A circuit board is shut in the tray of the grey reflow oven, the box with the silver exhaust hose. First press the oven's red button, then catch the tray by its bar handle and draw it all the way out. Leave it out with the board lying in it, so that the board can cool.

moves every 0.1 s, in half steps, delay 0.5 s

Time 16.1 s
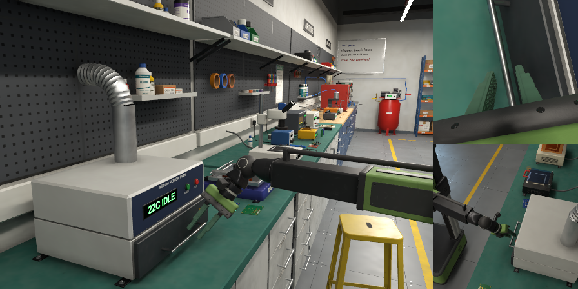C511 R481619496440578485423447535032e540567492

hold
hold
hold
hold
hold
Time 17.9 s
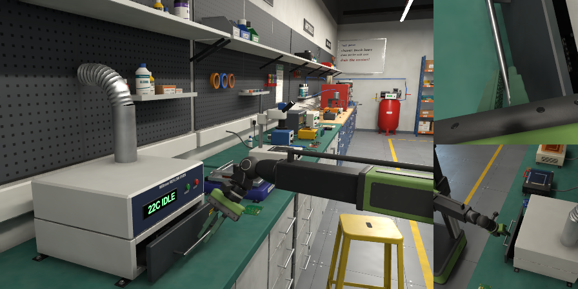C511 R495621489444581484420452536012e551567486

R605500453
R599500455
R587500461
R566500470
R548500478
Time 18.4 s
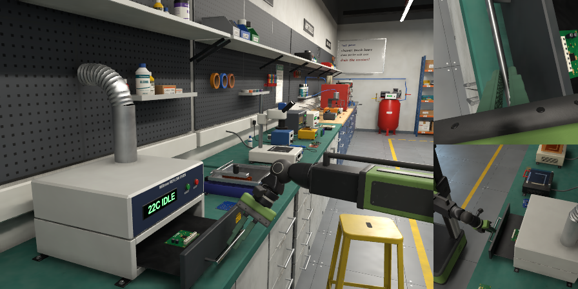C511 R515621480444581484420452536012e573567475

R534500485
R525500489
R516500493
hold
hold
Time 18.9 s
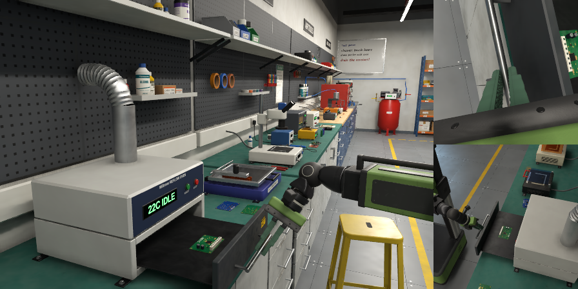C511 R532621472444581484420452536012e589567467

R511500496498498500520
hold
hold
hold
hold
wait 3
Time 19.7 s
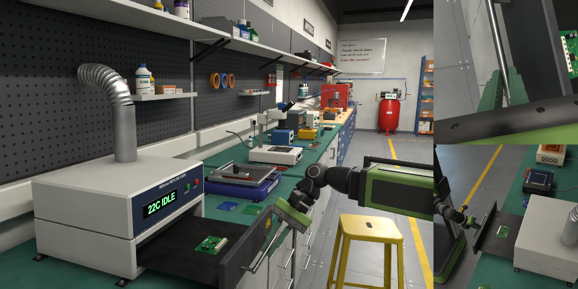C511 R534621471444581484420452536013e591567466

hold
hold
R500498500
R500488500e500488498
R500472500e499472498
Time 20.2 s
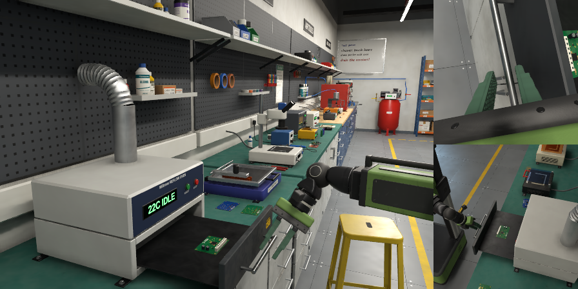C511 R536621471444581483420452536032e592567466

R500452500e502456499
R500438500e504448499
R500432500e506444499
R500434500e504444499
R500434500e504444499
R500436500e502444500
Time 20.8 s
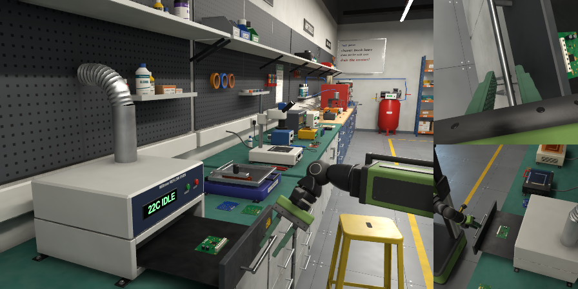C511 R535616471444581483420452536032e592563466

R500438500e500444500
R500438500e500444500
R500438500e500444500
R500440500e498444500
R500450500e494444499
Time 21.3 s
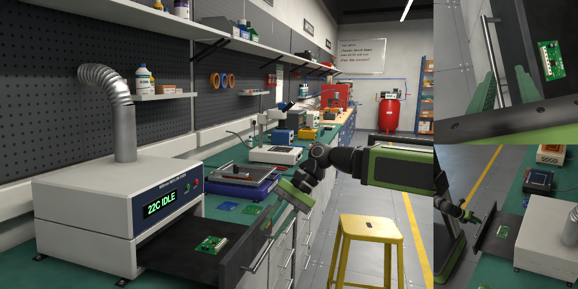C511 R535604471443580483421451536032e593550466

R500466500e494460499
Re496480499
hold
hold
hold
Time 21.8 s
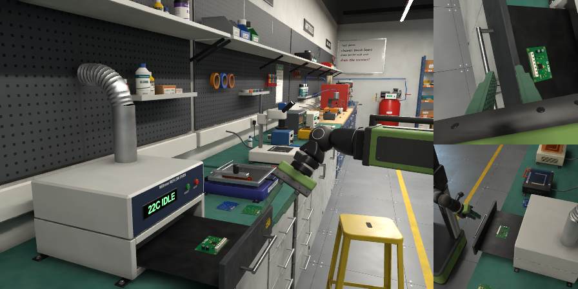C511 R535592471443581483420452536032e592538466

hold
hold
hold
hold
hold
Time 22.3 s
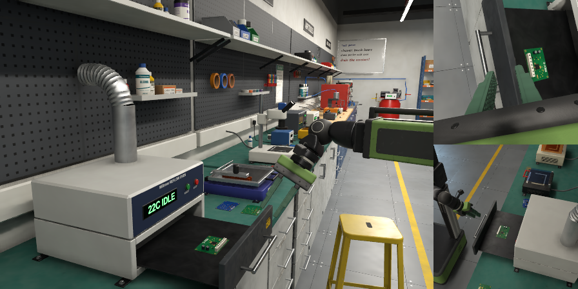C511 R535590471444581483420452536032e592536466

hold
hold
hold
hold
hold
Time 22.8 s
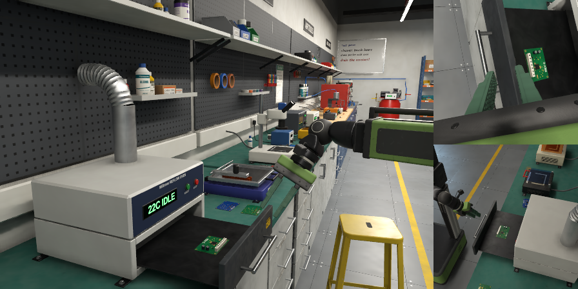C511 R535590471444581483420452536032e592536466

done
